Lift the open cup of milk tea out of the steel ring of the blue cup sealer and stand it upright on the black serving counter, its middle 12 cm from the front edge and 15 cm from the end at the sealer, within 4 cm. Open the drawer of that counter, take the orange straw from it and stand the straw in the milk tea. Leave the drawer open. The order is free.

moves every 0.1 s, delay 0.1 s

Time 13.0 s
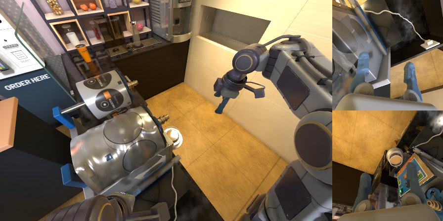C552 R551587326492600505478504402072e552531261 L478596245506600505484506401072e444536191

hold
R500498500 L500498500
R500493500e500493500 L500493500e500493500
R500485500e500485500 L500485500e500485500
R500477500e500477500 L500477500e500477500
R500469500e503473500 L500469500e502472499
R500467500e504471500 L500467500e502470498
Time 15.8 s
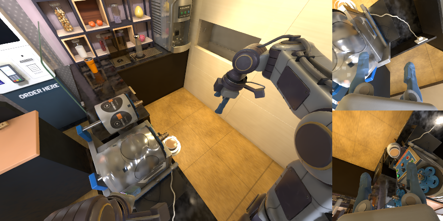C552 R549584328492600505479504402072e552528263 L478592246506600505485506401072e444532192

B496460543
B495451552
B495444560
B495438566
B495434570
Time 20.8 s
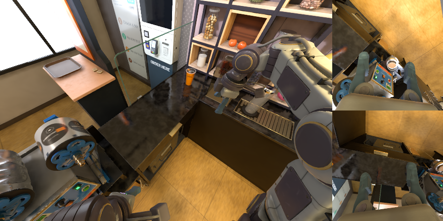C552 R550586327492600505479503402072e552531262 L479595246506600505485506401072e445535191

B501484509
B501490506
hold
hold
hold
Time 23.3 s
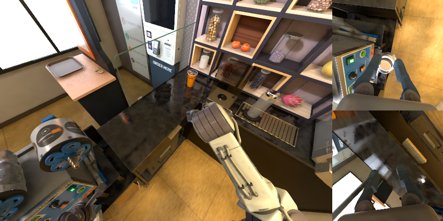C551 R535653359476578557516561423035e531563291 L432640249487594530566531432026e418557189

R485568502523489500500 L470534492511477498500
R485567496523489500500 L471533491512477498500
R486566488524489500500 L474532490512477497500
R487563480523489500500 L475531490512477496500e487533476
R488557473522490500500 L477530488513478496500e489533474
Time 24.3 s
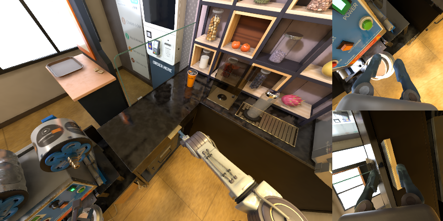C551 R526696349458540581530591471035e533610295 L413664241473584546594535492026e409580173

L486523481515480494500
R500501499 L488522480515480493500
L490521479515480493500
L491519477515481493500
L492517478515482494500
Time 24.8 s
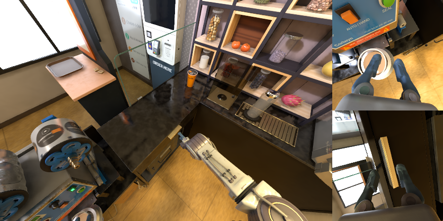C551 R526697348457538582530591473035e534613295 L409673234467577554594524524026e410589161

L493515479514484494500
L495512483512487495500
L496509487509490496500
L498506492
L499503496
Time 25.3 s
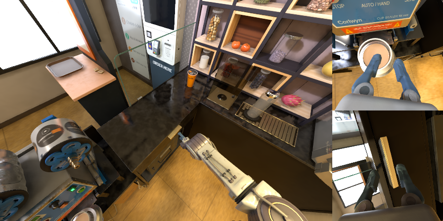C551 R526697348457538582530591473035e534613295 L407678227462571559589511544026e412595154

hold
hold
hold
L499506504
L498512509
L497518513500499501500
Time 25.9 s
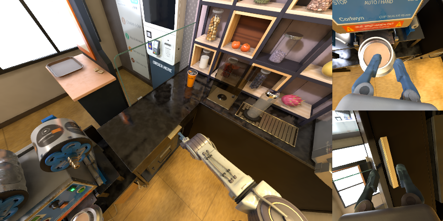C551 R526697348457538582530591473035e534613295 L407679226461571559588510546026e412595154

L497521515
L497524514
L498526513
L498524510
L498520507500500500474
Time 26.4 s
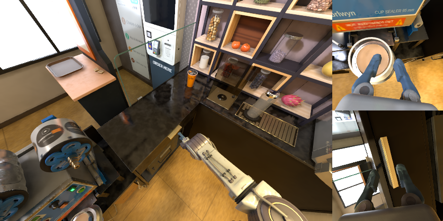C551 R526697348457538582530591473035e534613295 L405687232460570559588511546026e410600166

L499514504
hold
L500504501
hold
hold
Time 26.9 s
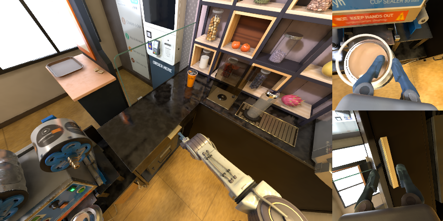C551 R526697348457538582530591473035e534613295 L405693234460570559588511547008e410603171

hold
hold
hold
hold
L500493500
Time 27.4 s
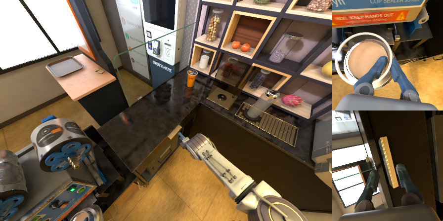C551 R526697348457538582530591473035e534613295 L405693234460570559588511547002e410603171

L500484500
L500470500
L499459500
L499452501
L500446501
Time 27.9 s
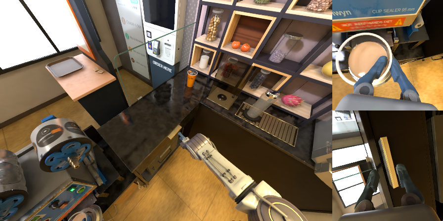C551 R526697348457538582530591473035e534613295 L405686233460571558588511547002e409599167

L500446501
L500448501
L500457502
L500467502
L500479502
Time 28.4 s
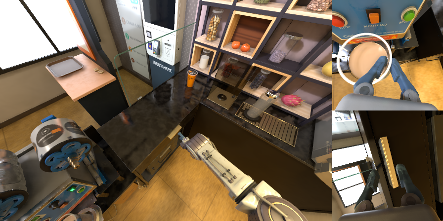C551 R526697348457538581530591473035e534613295 L405667233460571558588511547003e412591152

hold
hold
hold
hold
hold
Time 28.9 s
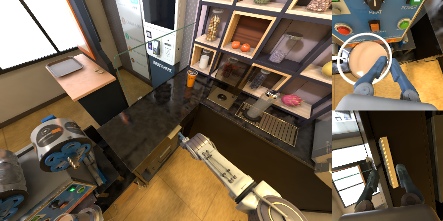C551 R526697348457538582530591473035e534613295 L405662234460570559588511546003e413590150

L506498505500502501500
L515496512500504501500
L527495522500507501500
L537493531500510501500e489494538
L543492539500513500500e488492549
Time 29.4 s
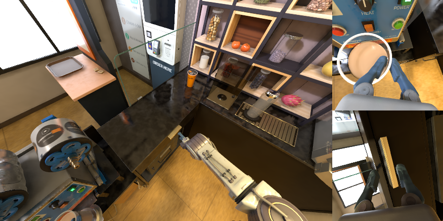C551 R526697348457538582530591473035e534613295 L409661237462570560589511543003e412589153

L547490544500515500500e491490557
L547489549500517500500e495486563
L544488552500518501500
L539487556500519501500
L535486558500519501500
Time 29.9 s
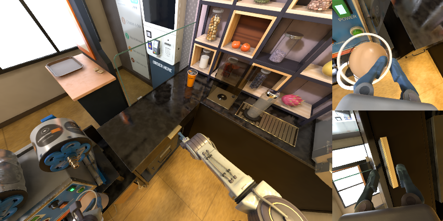C551 R526697348457538582530591473035e534612295 L426658254475570567596511525003e408585175

L530485561500519501500
L526485563500518501500
L522486565501518501500
L519487566501517500500
L518489566501516501500
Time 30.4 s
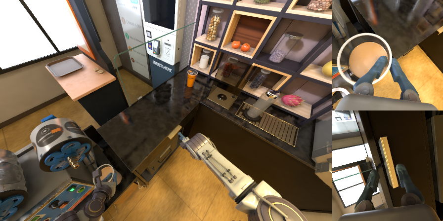C551 R526697348457538582530591473035e534612295 L438654278492571570599511500003e413580198

L518490565500514501500
L520492565501513501500
L522494564501512501500
L525496563501510501500
L527498562501509501500
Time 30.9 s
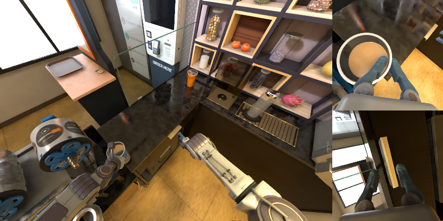C551 R526697348457538582530591473035e534612295 L446651304507571570597510480003e423582216

L528499558501507501500
L528500553501506501500
L523499542501505501500
L518499531
L509498519
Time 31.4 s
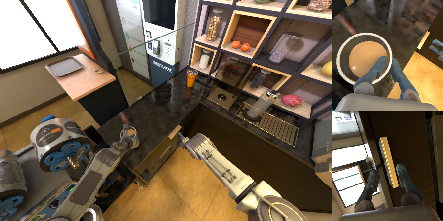C551 R526697348457538582530591473035e534612295 L457652326515571569595509469002e442589232

hold
L499498504501500502500
hold
L499499501501500501500
hold
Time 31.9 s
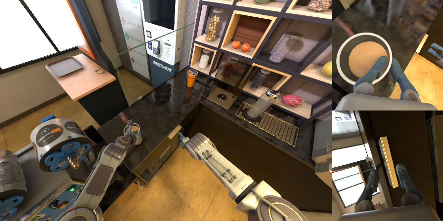C551 R526697348457538582530591473035e534612295 L460652330515571569594511468002e448592235

hold
L499502500501500503500
L499506500501500504500
L499511499501500505500
L499513499501500505500
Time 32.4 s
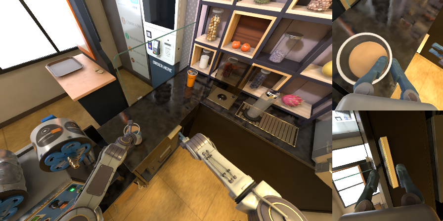C551 R526697348457538582530591473035e534613295 L460653330514571569594513468002e449593236

L499512499
L499510500500500503500
L499506500
hold
hold
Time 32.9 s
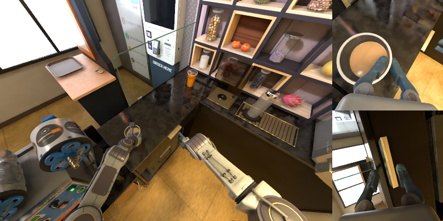C551 R526697348457538582530591473035e534612295 L459658330511571569593516468003e450595236

hold
L500502501500500500518
hold
hold
hold
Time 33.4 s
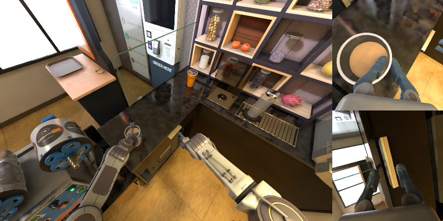C551 R526697348457538582530591473035e534613295 L459658330511571569594516468007e450595236

hold
L500500500
L500495499500500499500
L500486499500500497500
L499473496500500495500
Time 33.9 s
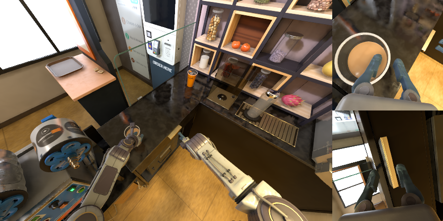C551 R526697348457538582530591473035e534613295 L459658330511571569593516468024e450595236

L497461490500500495500
L495457478500497495500
L493460461499492496500
L491467446498488496500
L487473437498485496500
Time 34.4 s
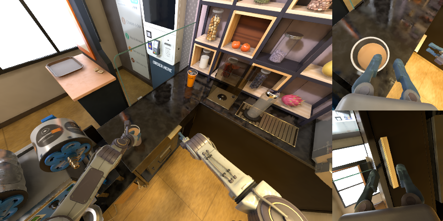C551 R526697348457538582530591473035e534613295 L458645324513570570595511471024e440584231

L481478433498483496500
L475483433499482496500
L469487435499481496500
L463491437499481496500
L458495442500482496500
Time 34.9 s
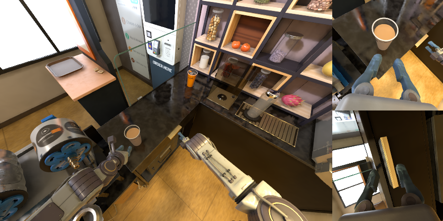C551 R526697348457538581530591473035e534613295 L450636299501571571600505493024e423573213

L456498447500483497500
L459501456500486497500
L467502466500489498500
L477502478500492498500
L487502487
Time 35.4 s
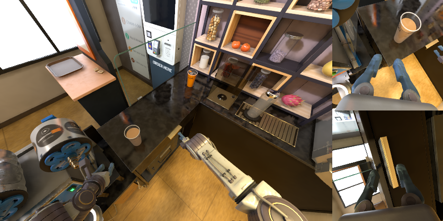C551 R526697348457538581530591473035e534613295 L435635280489570570599501515024e413572194

hold
L498500498500499500500
hold
L500500500
hold
R499501503
R498504509
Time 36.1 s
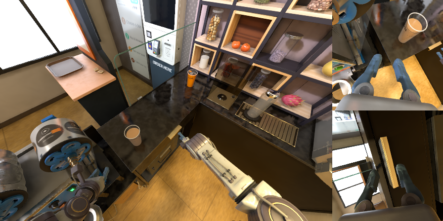C551 R526697348457538582530591473035e534613295 L432635277487570570598500519024e412572191

R496507515
R495509520
R494509523
R493510524
R492509522
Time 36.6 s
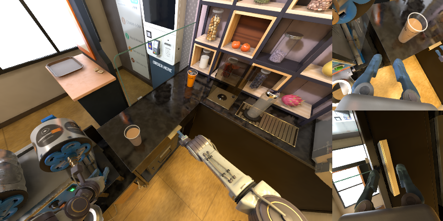C551 R524700355457538582530592473035e537618294 L432635276487570570598500519024e412572191

R492509518
R494507514500500499465
R496504509
R498502505
hold
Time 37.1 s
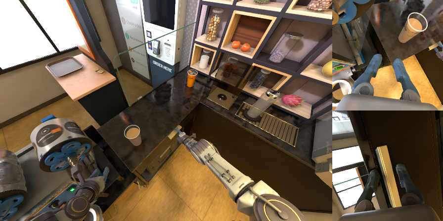C551 R522702361457538582531591473034e540622293 L432635276487570570598500519024e412572191

hold
hold
hold
hold
hold
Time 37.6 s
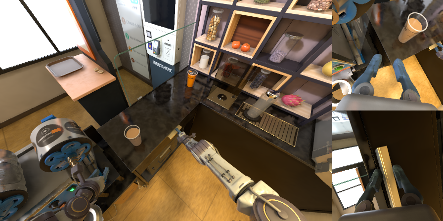C551 R521703361457538582531591473021e540623292 L432635277487570570598500519024e412572191

R507500494
R515500486
R528500475e494490503
R538500465
R544500461
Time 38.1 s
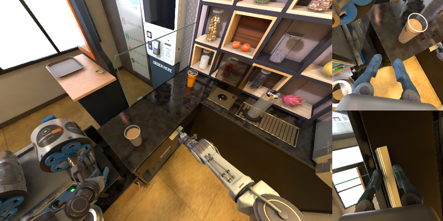C551 R525703358456538582530592473020e540622293 L432635277487570570598500519024e412572190

R544500461
R545500460
R547500458500501499500
R548500457
R548500457
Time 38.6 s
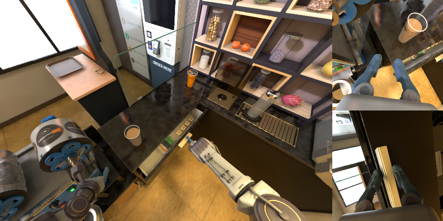C551 R544703341456538582530592474020e541622293 L432635277487570570598500519024e412572190

R548500457
R548500457
R548500457
R545500459
R538500465
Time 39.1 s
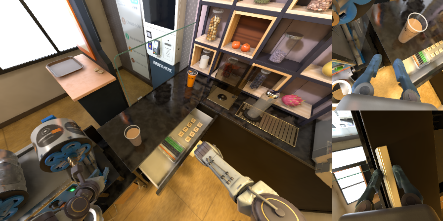C551 R560703327456537582529592474020e545627291 L432635277487570570598500519024e412572190

R530500473
R519500483
hold
hold
hold
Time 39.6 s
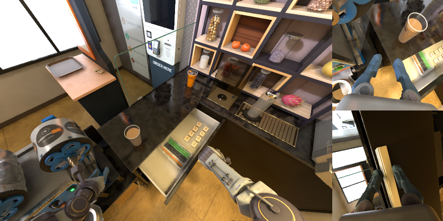C551 R571703317456537582529592474020e550632289 L432635277487570570598500519024e412572191

hold
R502500498499501498514
hold
hold
hold
hold
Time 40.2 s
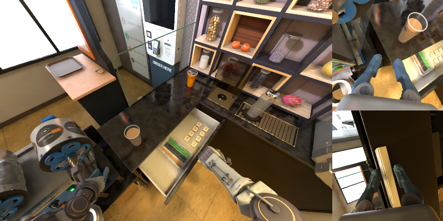C551 R572703316457538582530592474029e550632289 L432635276487570570598500519024e412572191

hold
hold
hold
R504496493
R508493485498501499500
R510489480495505499500
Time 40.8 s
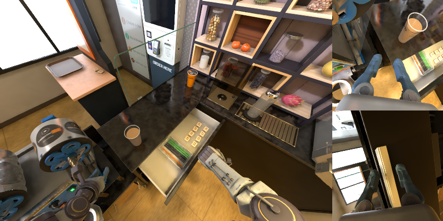C551 R572702316457538582530591473034e550632289 L432635277487570570598500519024e412572191

R510488480491509499500
R507488485488513499500
R504489489485516499500
R500488493484518499500
R496487496484520499481
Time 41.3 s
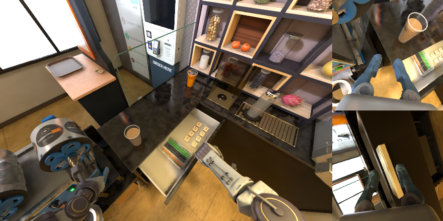C551 R576698309470550581527586456034e546628291 L432635277487570570598500519024e412572191

R491485499485521500500
R486483501486522502500
R476482504487521505500
R466482507487520508500
R455487510487518512500e542434523
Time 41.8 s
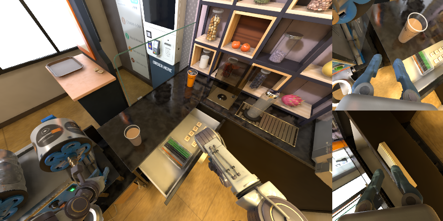C551 R571691309492565575510576435015e543609300 L432635276487570570598500519024e412572191

R448492512486515516500e550446516
R444500512485512518500e550464509
R445507511484510518500e542480505
R449514509484510517500
R454518507483510516500
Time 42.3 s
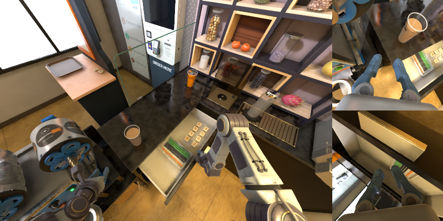C551 R552691313491577563482561423015e561590307 L432635277487570570598500519024e412572190

R460522504481511514500
R465525502480511513500
R469528499479512511500
R472529497479513510500
R475530495479513508500
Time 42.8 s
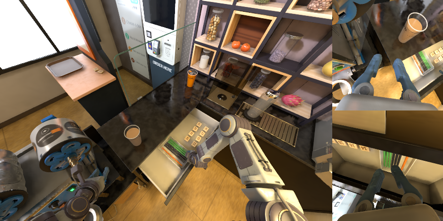C551 R537700314485589544461535415015e565594306 L432635277487570570598500519024e412572191

R477531494479513506500
R480531493478514504500
R482531493478514503500
R484530492479514502500
R486527492481513502500
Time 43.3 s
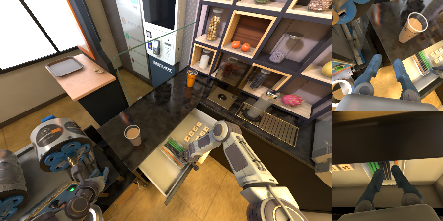C551 R528713311484597519443507418015e560602305 L432635277487570570598500519024e412572191

R489522493485510501500
R492516495489507501500
R495510497
R498505499497502500500
hold
